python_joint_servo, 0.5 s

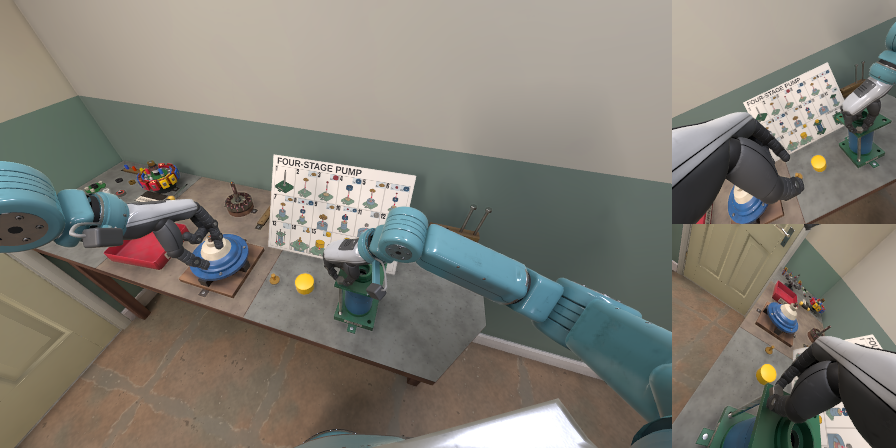R joints 37 36 -51 117 41 -71 15, 416 -89 190, 0 -1 -100, 70 71 0, 4, tips 16 33 124, 16 60 125, 7 45 63. L joints 68 59 -62 125 73 -62 45, 418 141 341, -14 -31 -94, -91 42 0, 15, tips 15 -26 125, 15 -68 126, 7 -44 74. Torso joints 426. Base. Camera 113 -16 685, 68 -14 -72, -20 -98 0
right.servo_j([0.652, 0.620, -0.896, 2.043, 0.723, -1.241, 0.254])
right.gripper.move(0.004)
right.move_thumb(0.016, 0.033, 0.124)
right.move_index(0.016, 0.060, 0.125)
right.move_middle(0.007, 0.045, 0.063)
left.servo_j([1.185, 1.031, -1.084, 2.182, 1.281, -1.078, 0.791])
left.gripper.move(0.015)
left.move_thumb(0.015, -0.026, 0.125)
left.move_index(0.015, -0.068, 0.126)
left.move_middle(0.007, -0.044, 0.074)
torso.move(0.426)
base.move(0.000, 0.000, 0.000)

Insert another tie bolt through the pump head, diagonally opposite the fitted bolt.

right.servo_j([0.550, 0.486, -0.888, 2.128, 0.295, -1.510, 0.733])
right.gripper.move(0.000)
right.move_thumb(0.016, 0.044, 0.121)
right.move_index(0.018, 0.048, 0.121)
left.servo_j([1.185, 1.033, -1.084, 2.183, 1.282, -1.077, 0.790])
left.move_index(0.015, -0.068, 0.125)
left.move_middle(0.006, -0.044, 0.074)
